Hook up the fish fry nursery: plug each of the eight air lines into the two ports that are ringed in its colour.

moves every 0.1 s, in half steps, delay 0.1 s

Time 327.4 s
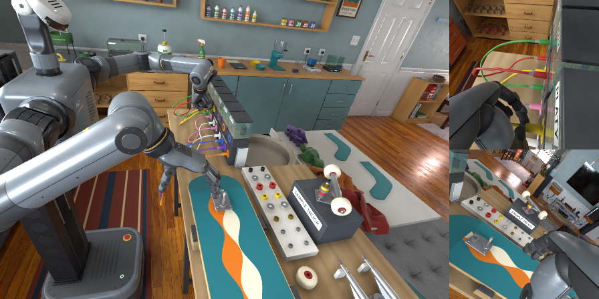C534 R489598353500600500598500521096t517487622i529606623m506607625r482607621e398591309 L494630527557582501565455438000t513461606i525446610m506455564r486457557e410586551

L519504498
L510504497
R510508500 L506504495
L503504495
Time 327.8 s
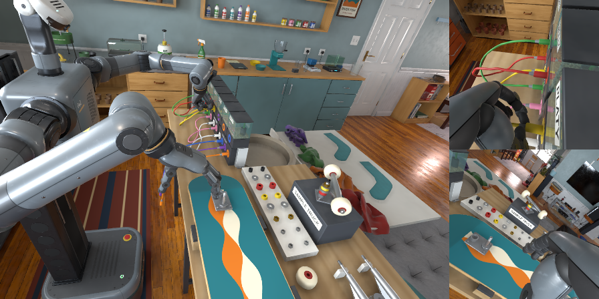C534 R489598353500600500598500521096t517487622i529606623m506607625r482607621e398592309 L494631527558582501564455438000t514461606i525446610m506455564r486457557e409586552

R506506501 L502504496
hold
R503502500 L505502496
R503502500 L503502498
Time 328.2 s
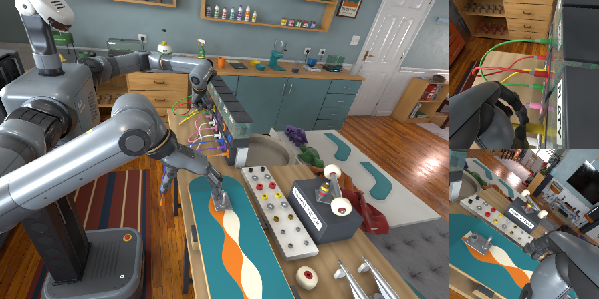C534 R490599353500600500598500521096t517487622i529606623m506607625r482607621e398591309 L494631527558582501564455438000t514461606i525446610m506455564r486457556e408586552

hold
L502502499500500500500 B500500500
hold
R500502500
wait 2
Lt504493497i499511493m500500501r500500502
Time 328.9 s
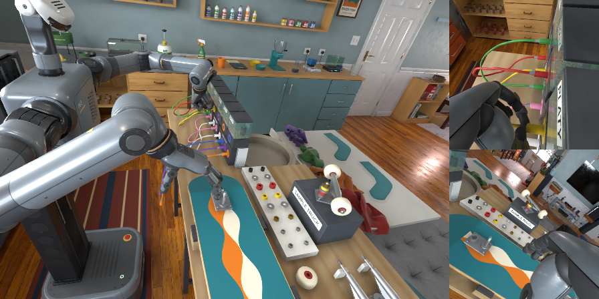C534 R490598353500600500598500521096t517487622i529606623m506607625r482607621e398591309 L494631527558582501564455438000t514462606i524447611m506455564r486457556e408586552

Lt504501499i500501496m500500506r500501505
Lt503507501i501492498m500501510r500502508
Lt503508502i501490499m500501509r500500507
Lt503509502i501491500r500501507
Lt501505501i500496500m500500502r500500506
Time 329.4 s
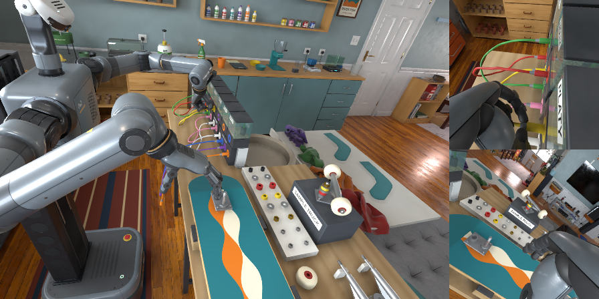C534 R490598353500600500598500521096t517487622i529606623m506607625r482607621e398591309 L494631527558582500564455438000t515465606i525442608m506456571r487459562e408586552

Lt500501500m500500501r500501505
Li500501500m500500501
L498498501r500500501
L496490501
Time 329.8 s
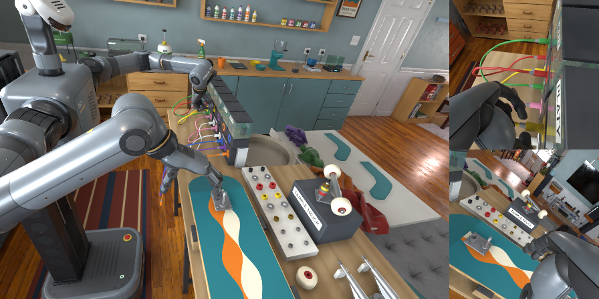C534 R490598353500600500598500521096t517487622i529606623m506607625r482607621e398591309 L494631527558582500564455438008t517471608i525436609m506457574r487460569e408586552

L483476501r500499499
L470464501
L456458496r500500498
L447456488r500500498
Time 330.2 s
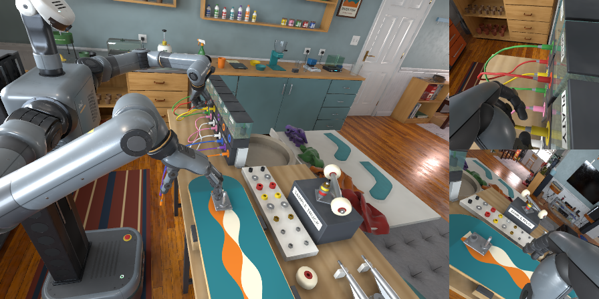C534 R490599353500600500598500521096t517487622i529606623m506607625r482607621e398591309 L491625527558582501564455438007t517471608i525437609m506456575r487460569e406583554

L443458474e467456510
L444464458e475446504
L446476441496500501500e489462499
L449490426490500503500e501472494
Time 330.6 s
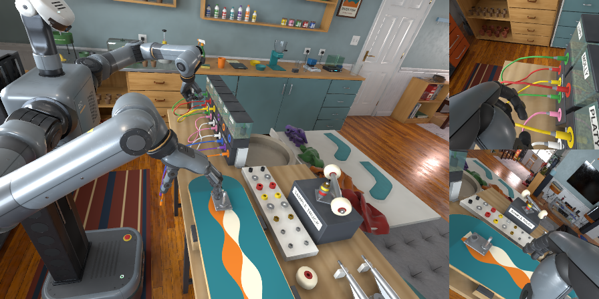C534 R490598353500600500598500521096t517487622i529606623m506607625r482607621e398591309 L479616522558581501564455438007t517470608i525437609m506456575r487460567e399575556

L455504421481500508500e509484493
L462510420472498510500e512496493
L466518425463498511500
L468524431454498513500
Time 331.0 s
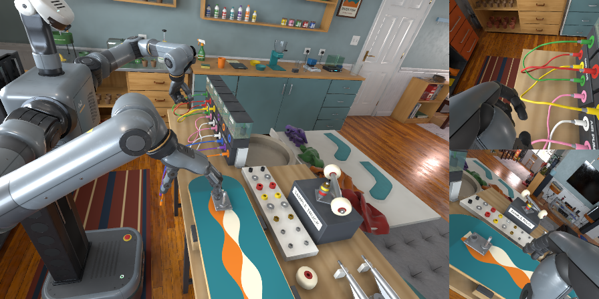C534 R490599353500600500598500521096t517487622i529606623m506607625r482607621e398591309 L468615505555583491566450444007t517471608i525437609m506456575r487460567e400572555

L469528435448496515500
L469530435447496517500
L470530437446496515500
L470530437446496515500e474544516
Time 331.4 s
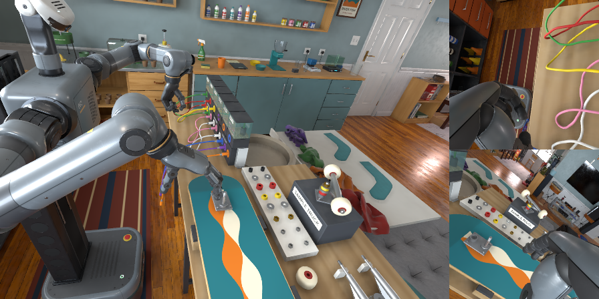C534 R490598353500600500598500521096t517487622i529606623m506607625r482607621e398591309 L461620490547580463574442466007t517471608i525437609m506456575r487460567e398577557

L469530438446496515500e473542511
L467532436446498515500e473544511
L469532435446496515500e476546509
L469532435446496515500
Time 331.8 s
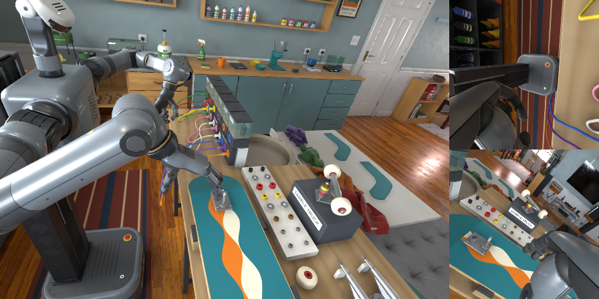C534 R490599353500600500598500521096t517487622i529606623m506607625r482607621e398592309 L454625475539565435581442492007t517471608i525437609m506456575r487460567e392587560

L470536440447496517500
L470538442448494515500
L470546450453486514500
L473554460456482515500
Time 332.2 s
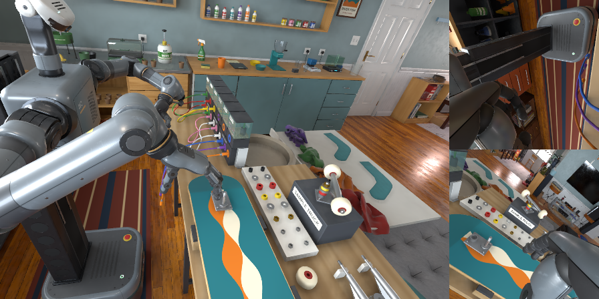C534 R490599353500600500598500521096t517487622i529606623m506607625r482607621e398591309 L447631461536540416588455516007t517471608i525437609m506456575r487460567e387599561

L476566473460476517500
L479578483465470520500
L481586492469464522500
L483590498472460522500
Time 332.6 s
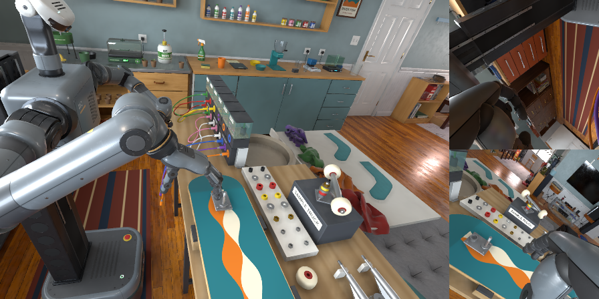C534 R490598353500600500598500521096t517487622i529606623m506607625r482607621e398591309 L442642454546522414588472539007t517471608i525437609m506456575r487460567e375613559

L484592502473460524500
L484592502473460524500
L484594502476458524500
L486592501476458524500
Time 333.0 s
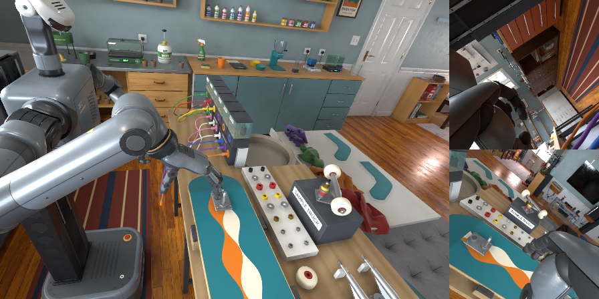C534 R490598353500600500598500521096t517487622i529606623m506607625r482607621e398591309 L440661454566514426574499567007t517471608i525437609m506456575r487460567e359627553

L486592501475458523500
L486590501475460523500
L487582500477464523500
L492570499481468521500
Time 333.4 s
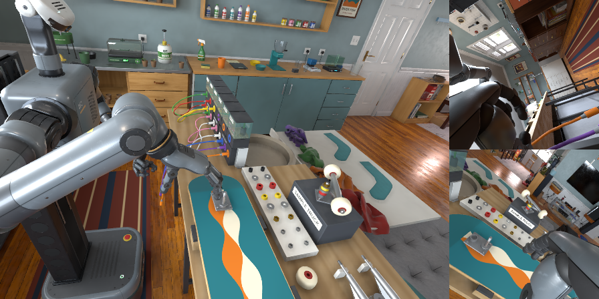C534 R490598353500600500598500521096t517487622i529606623m506607625r482607621e398591309 L437681456584516448548525584007t517471608i525437609m506456575r487460567e342639539

L494552499486476514500
L496534501492484509500
L498518501
L498508501498498501500
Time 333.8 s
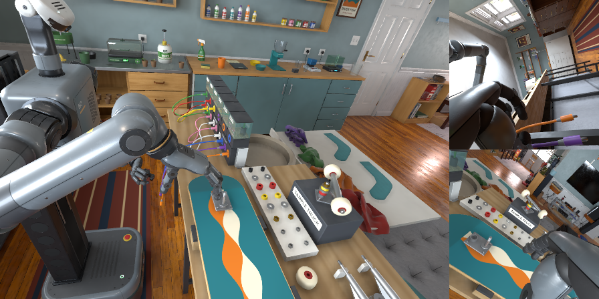C534 R490598353500600500598500521096t517487622i529606623m506607625r482607621e398591309 L435694456591521463526542587007t517471608i525437609m506456575r487460567e334645528

L500502500
hold
hold
hold
L519516498502500499500t500503500i500496500
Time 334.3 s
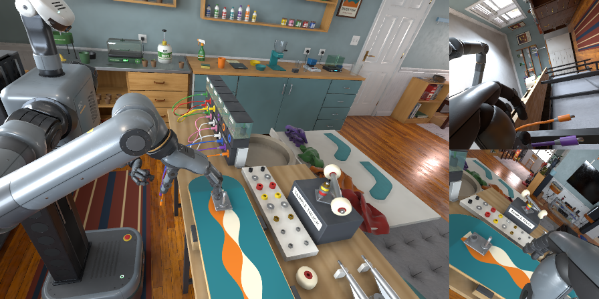C534 R490598353500600500598500521096t517487622i529606623m506607625r482607621e398591309 L435696456591522465523543587007t517471608i525437609m506456575r487460567e334645527

L536530494
L539532492503500500500t500503500
L535528493
L532526492
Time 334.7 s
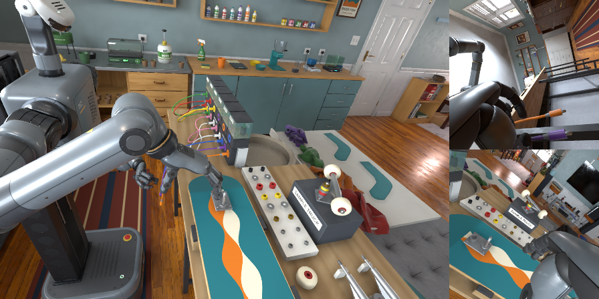C534 R490598353500600500598500521096t517487622i529606623m506607625r482607621e398591309 L441700455591522465523542588012t517473608i526434609m506456575r487460567e339649525

L529522492502500499500
L525518493
L519514495
L513508494
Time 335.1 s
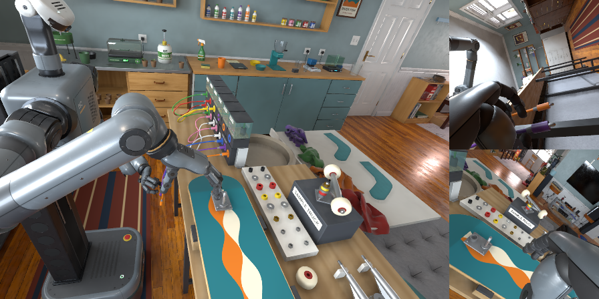C534 R490598353500600500598500521096t517487622i529606623m506607625r482607621e398591309 L448705453591522465524541588012t517474608i526433609m506456575r487460567e346653523

L508506497
hold
hold
hold
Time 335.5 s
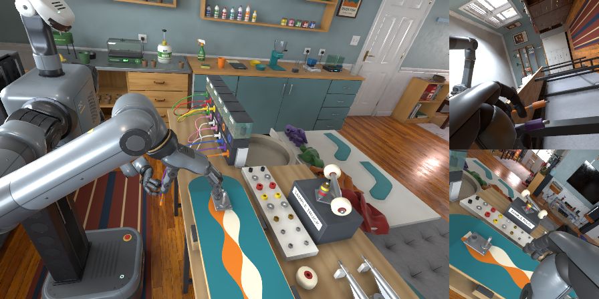C534 R490598353500600500598500521096t517487622i529606623m506607625r482607621e398591309 L450706453591522466524541588012t517474608i526433609m506456575r487460567e348654522

Lt500495500i499505500
hold
Li500505500
Li499505500
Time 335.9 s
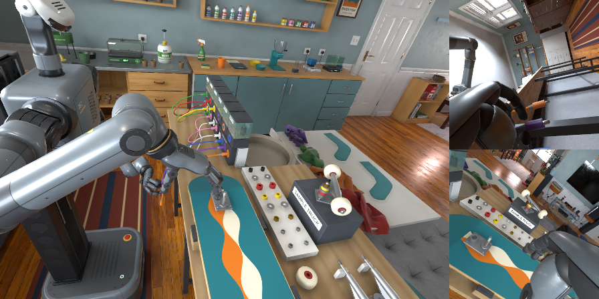C534 R490598353500600500598500521096t517487622i529606623m506607625r482607621e398591309 L450706453591522466524541588006t517470608i525438609m506456575r487460567e348654522

Li500505500
Lt500499500i500505500
Lt500497500i500505500
Lt500496500i500505500
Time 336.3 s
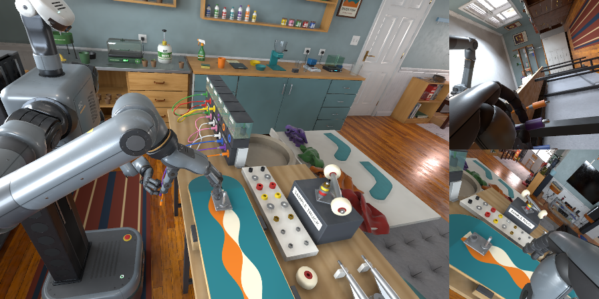C534 R490598353500600500598500521096t517487622i529606623m506607625r482607621e398591309 L450706453591522466524541588002t517468608i525443609m506456575r487460567e348654522

Lt500496500i500505500
Lt500500499i500501499
Lt501496497i500504497m500500499r500500499
Lt501490495i499509494m500500497r500500497
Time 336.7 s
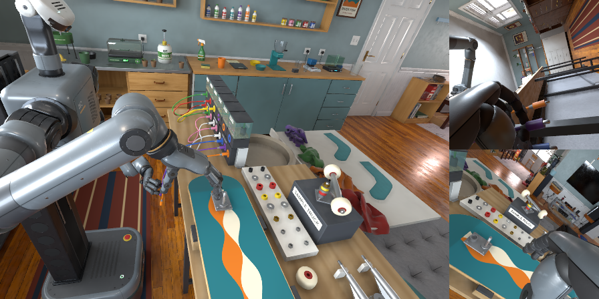C534 R490598353500600500598500521096t517487622i529606623m506607625r482607621e398591309 L450706453591522466524541588000t517467608i525446609m506456575r487460567e348654522

Lt502487494i499512493
Lt502488495i499511494m500500497r500500497
Lm500500497r500500497
Lm500500497r500500497
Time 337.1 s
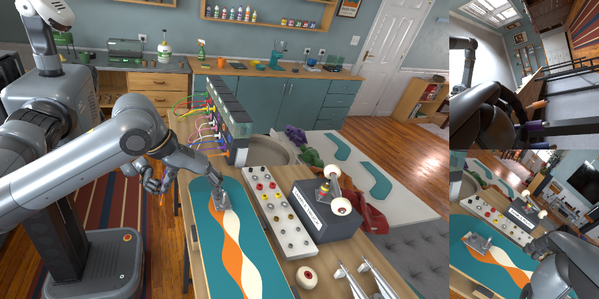C534 R490598353500600500598500521096t517487622i529606623m506607625r482607621e398591309 L450706453591522466524541588000t516465607i524448608m506456572r487459564e348654522

Lm500500497r500500497
Lm500500497r500500497
hold
Lm500500497r500499497
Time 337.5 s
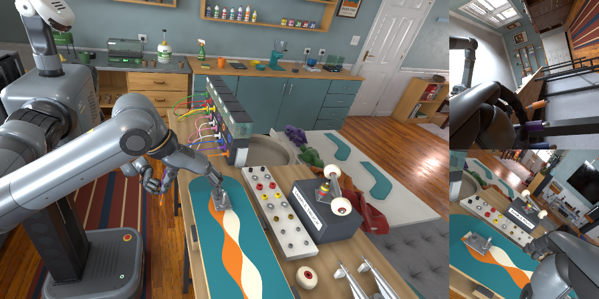C534 R490598353500600500598500521096t517487622i529606623m506607625r482607621e398591309 L450706453591522466524541588000t516465607i524448609m506456568r487459560e348654522

hold
L496486498
L483458495m500499498r500499499
L475434494502504499500
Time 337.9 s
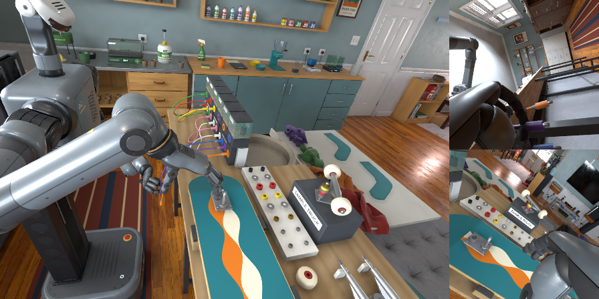C534 R490599353500600500598500521096t517487622i529606623m506607625r482607621e398591309 L449703452591522465524541588000t516465607i524448609m506456565r487458557e347654522

L473420496506510495500
L479416499511518488500
L484418502516526485500e521446575
L491424505521532481500e545442582
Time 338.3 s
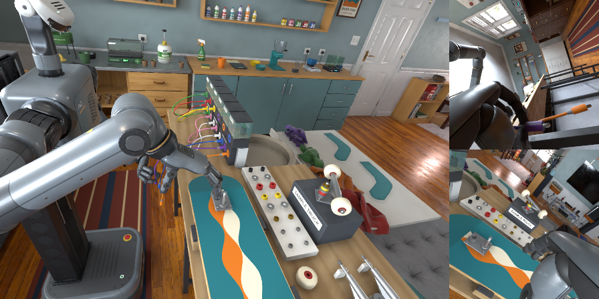C534 R490598353500600500598500521096t517487622i529606623m506607625r482607621e398591309 L443685451589519458534533588000t516465607i524448609m506455564r486458557e342646531

L498428507523538477500
L502430509523542477500
L505430509525542477500
L505430509527542476500
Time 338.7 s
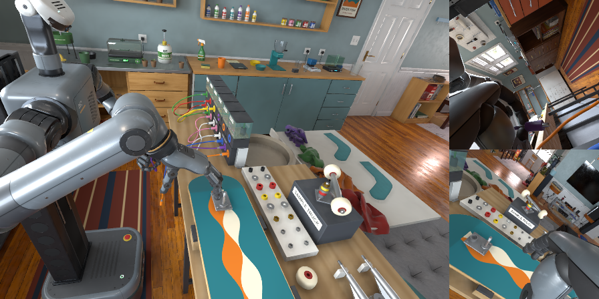C534 R490599353500600500598500521096t517487622i529606623m506607625r482607621e398591309 L442670452578515440559514580000t516465607i524448609m506455564r486458557e354634548

L505430509527542476500
L505430509525542477500
L505432509525542477500
L506434511528540478500
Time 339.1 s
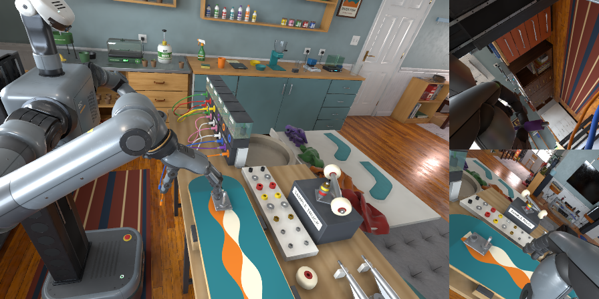C534 R490598353500600500598500521096t517487622i529606623m506607625r482607621e398591309 L442655453559517421581487558000t516465607i524448609m506455564r486458557e370619558

L510436513532536480500
L515442516535530480500
L519450521539524482500
L521458524543518484500
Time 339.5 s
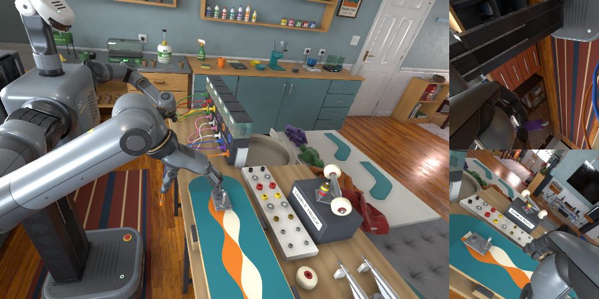C534 R490599353500600500598500521096t517487622i529606623m506607625r482607621e398591309 L444640457539531413588460525000t516465607i524448609m506455564r486458557e382605560

L525466529549512484500
L528470529550510483500
L529470530550508483500
L529472530552506485500
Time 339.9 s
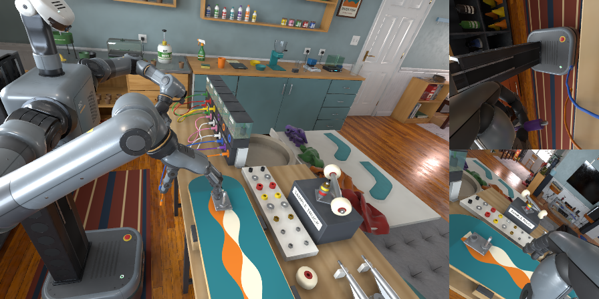C534 R490598353500600500598500521096t517487622i529606623m506607625r482607621e398591309 L450633463536556426583444498000t516465607i524448609m506455564r486458557e393593559

L529472530552506485500
L528472529552508485500
L528474529552508485500
L528476529552508485500
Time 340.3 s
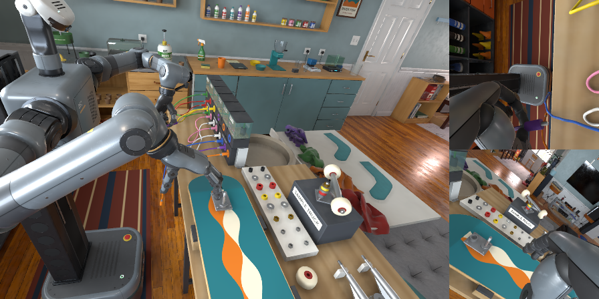C534 R490598353500600500598500521096t517487622i529606623m506607625r482607621e398591309 L455628470541574446576440475000t516465607i524448609m506455564r486458557e403584555

L528474529552506482500
L527476527550506483500
L528480529549508484500e537454463
L530486532546506487500e525442467
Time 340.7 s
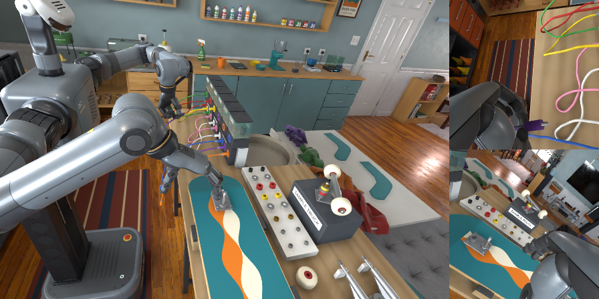C534 R490598353500600500598500521096t517487622i529606623m506607625r482607621e398591309 L463621479550584478565447445000t516465607i524448609m506455564r486458557e413575548

L535494534540504489500e515438470
L539504540531504491500e507456479
L544516546521504494500e501482492
L550526550510502497500
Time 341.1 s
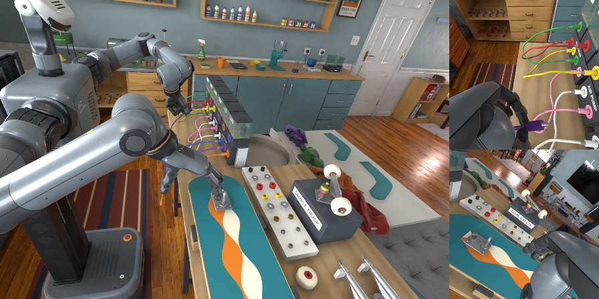C534 R490599353500600500598500521096t517487622i529606623m506607625r482607621e398591309 L470620486556583497559458431000t516465607i524448609m506455564r486458557e417565542

L553534550503500498500
L550538547502500499500
L547542540
L541542526
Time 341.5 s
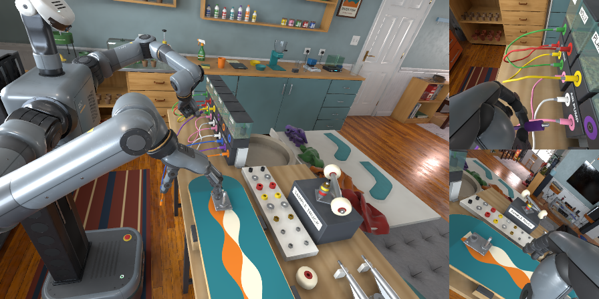C534 R490598353500600500598500521096t517487622i529606623m506607625r482607621e398591309 L482626497558582501558460429000t516465607i524448609m506455564r486458557e417567543

L532540515499498498500
L522532508
L514522504
L507512502
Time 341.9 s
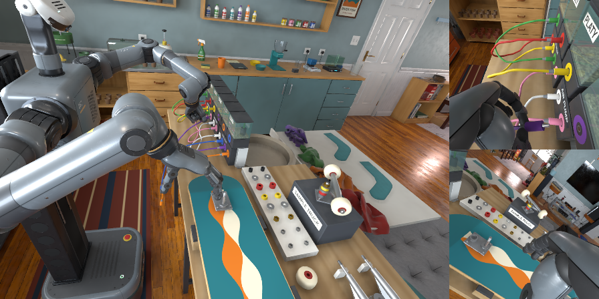C534 R490599353500600500598500521096t517487622i529606623m506607625r482607621e398591309 L490635501558581501558460429000t516465607i524448609m506455564r486458557e419571542

hold
hold
hold
L518504506
L536508510498498501500
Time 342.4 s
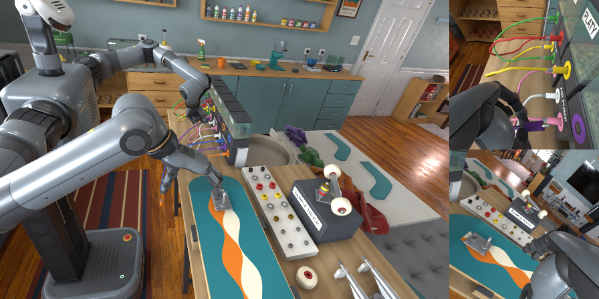C534 R490598353500600500598500521096t517487622i529606623m506607625r482607621e398591309 L490636501558581501558460429000t516465607i524448609m506455564r486458557e419571542

L535510508
L525506506
L517502505
L511500504
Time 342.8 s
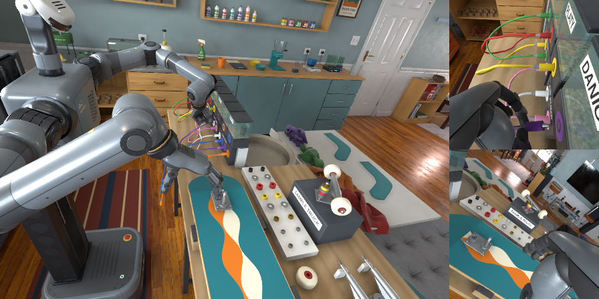C534 R490599353500600500598500521096t517487622i529606623m506607625r482607621e398591309 L496637503557582501559459430000t516465607i524448609m506455564r486458557e422573540

L508502504
L508502504
L504494502
L498484501
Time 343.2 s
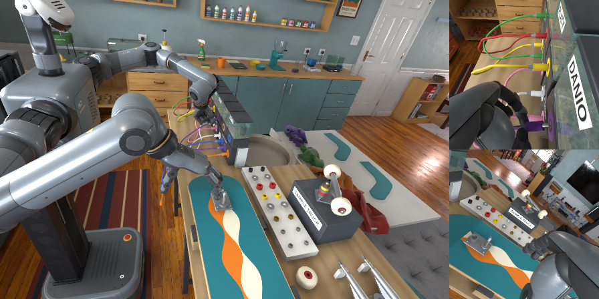C534 R490598353500600500598500521096t517487622i529606623m506607625r482607621e398591309 L499637504558582501559459430000t516465607i524448609m506455564r486458557e423573539

L497480502
L500480503
L501486502
L504490502
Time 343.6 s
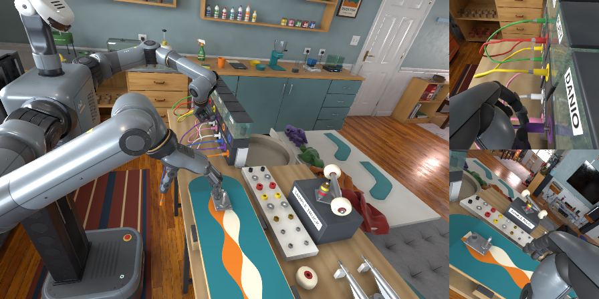C534 R490598353500600500598500521096t517487622i529606623m506607625r482607621e398591309 L498633504558582501559460430000t515464607i524448609m506455564r486458557e422572540

hold
hold
hold
hold
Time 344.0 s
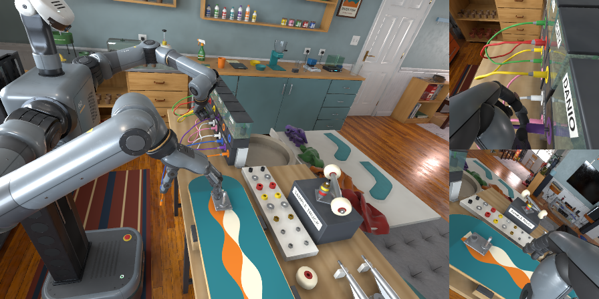C534 R490598353500600500598500521096t517487622i529606623m506607625r482607621e398591309 L498632504557582501559460430000t515464607i524448609m506455564r486458557e422571540

hold
hold
L508496501
L511496501
L518496501
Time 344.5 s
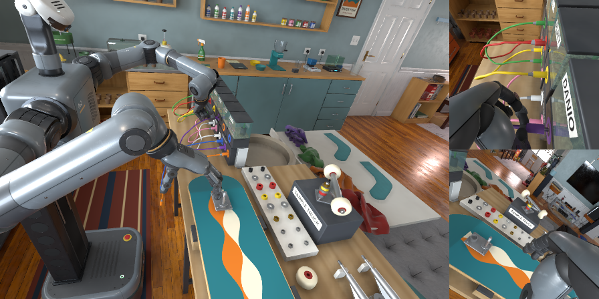C534 R490598353500600500598500521096t517487622i529606623m506607625r482607621e398591309 L499632504557582501559460430000t515464607i524448609m506455564r486458557e422571540

L524498501
L527502502
L526504500
L525502503
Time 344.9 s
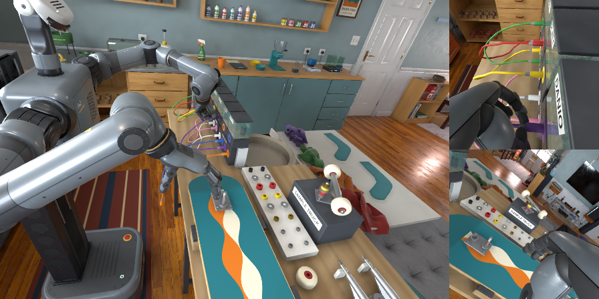C534 R489598353500600500598500521096t517487622i529606623m506607625r482607621e398591309 L500632504557582501559460430000t515463606i525447609m506455564r486458557e423572538

hold
R510508500 L517502502
L506502501
L500502500499502498500
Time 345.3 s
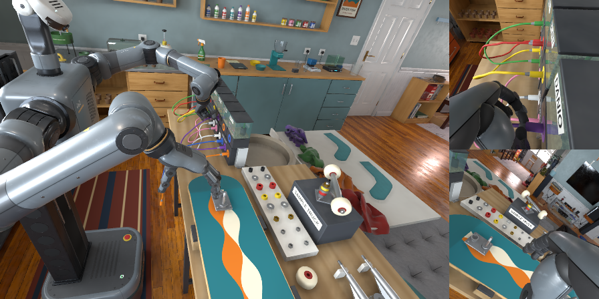C534 R489598353500600500598500521096t517487622i529606623m506607625r482607621e398591309 L500632504557582501559460430000t515462606i525446609m506455564r486458557e423572538

L497502500
R501502502 L497502500
hold
hold
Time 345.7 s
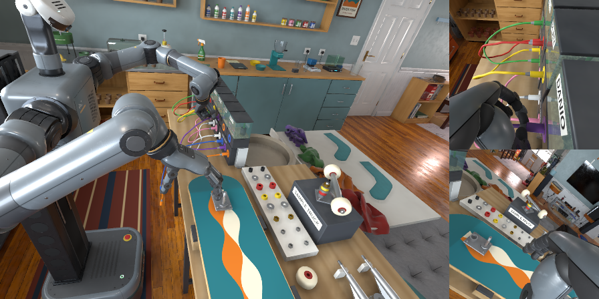C534 R490599353500600500598500521096t517487622i529606623m506607625r482607621e398591309 L500632504558581500558459430000t515463607i524447609m506455564r486458556e422571540

R500502500 L499502498
Li499512493
Lt503494497i499507495m500500502r500500502
L500502500t502501499i500498498m500501507r500502506
R499502498 Lt502506501i501491500m500500508r500501507
Lt502507501i501490500r500500507
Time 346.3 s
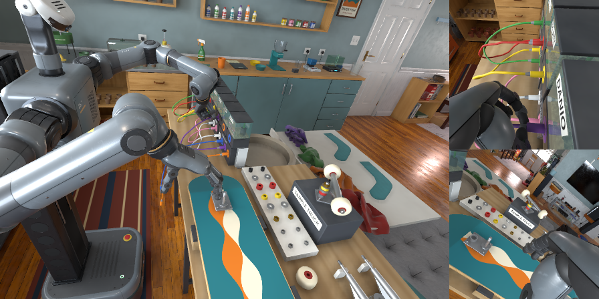C534 R490599353500600500598500521096t517487622i529606623m506607625r482607621e398591309 L500632504558582500558459430000t516464607i525446609m506456566r487459558e422571540

L500500500t502507501i501492500m500500505r500500507
Li500497500r500500507
Lt500501500
Lt499499500r500500503
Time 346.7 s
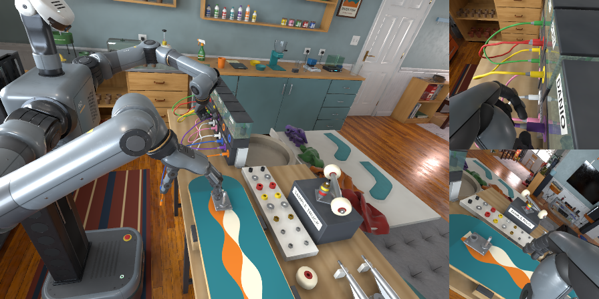C534 R490599353500600500598500521096t517487622i529606623m506607625r482607621e398591309 L500631504558582500558459430008t518471607i525437609m506456573r487460566e422571539

L496496501m500500501r500500501
L491488502r500500499
L481474502
L469462499r500500498
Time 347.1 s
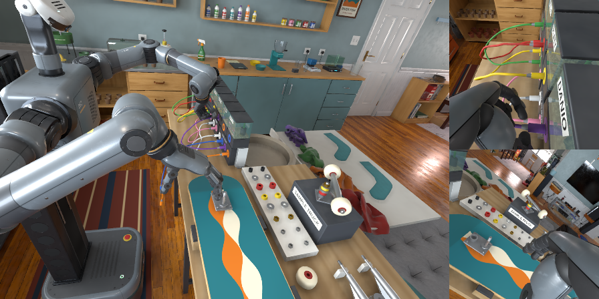C534 R490599353500600500598500521096t517487622i529606623m506607625r482607621e398591309 L499630504558582500558459430008t517471607i525436609m506456575r487460570e421570540

L455456492r500500498
L448454483
L442460469
L441468455498500501500e489474499
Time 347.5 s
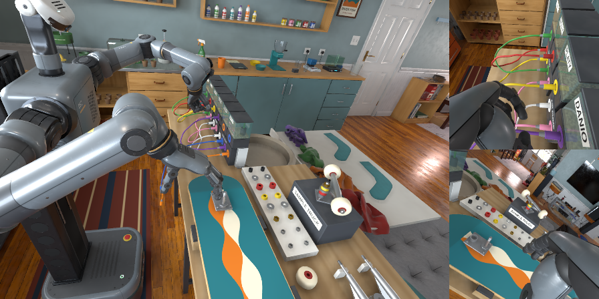C534 R490599353500600500598500521096t517487622i529606623m506607625r482607621e398591309 L492622503558581500558459430008t517470607i525436609m506456575r487460568e416566543

L444480439492498503500
L448492429487498506500
L454504426479498509500
L460514430470496511500
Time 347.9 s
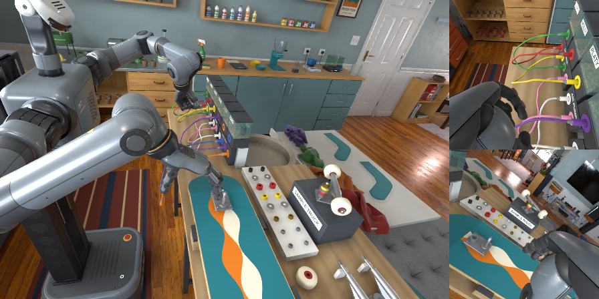C534 R490599353500600500598500521096t517487622i529606623m506607625r482607621e398591309 L478615490557582497559456433007t517470607i525436609m506456575r487460567e416563542

L465520436460494514500
L467524442452494517500
L469526445450494517500
L469528448448494518500
